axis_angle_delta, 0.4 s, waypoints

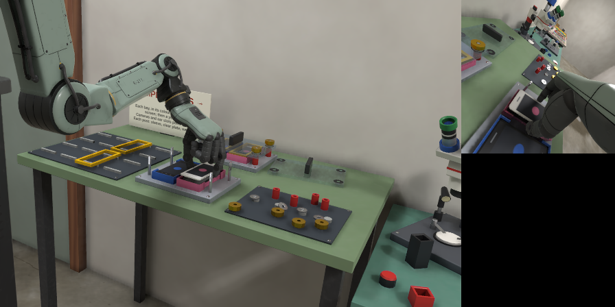R 493 -177 48, 0 -1 -100, -16 -99 1, 34, tips 20 19 149, 19 92 150, 8 53 84, -14 50 74. Camera -491 -542 431, 91 27 -31, 31 -95 8

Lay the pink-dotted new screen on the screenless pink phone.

position: 0.0 0.1 -1.3; rotation: -0.69 -0.14 0.71 0.7; gripper: 2.0; thumb: 0.0 0.4 0.0; index: 0.0 -0.4 0.0; middle: 0.0 0.0 0.0; ring: 0.0 0.0 0.0
